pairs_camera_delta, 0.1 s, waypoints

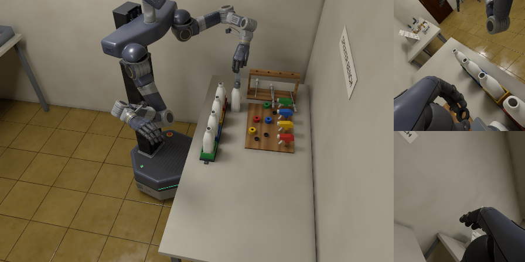R -175 39 1413, 56 83 7, 44 -23 -87, 96, tips 15 -12 123, 21 106 124, 4 106 125, -13 107 122, -28 104 102. L 220 -339 1780, 3 70 71, 38 -67 64, 19, tips 15 -30 124, 24 -64 126, 6 -63 124, -11 -43 56, -22 -42 51. Base. Camera 1331, -3 -71 -71

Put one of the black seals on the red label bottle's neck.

R: position x=+0 y=+0 z=+0 thumb thumb_x=+0 thumb_y=+0 thumb_z=+0 ring ring_x=+0 ring_y=+0 ring_z=+0 | L: position x=-42 y=+5 z=+27 rotation rx=+0.1 ry=+3.6 rz=+4.5 grip=-14 thumb thumb_x=+2 thumb_y=-13 thumb_z=-4 index index_x=-1 index_y=+8 index_z=-2 middle middle_x=+0 middle_y=+5 middle_z=-2 ring ring_x=+1 ring_y=+1 ring_z=+1 little little_x=+1 little_y=+0 little_z=+0 | base forward=+0 left=+1 turn_left=+0.0
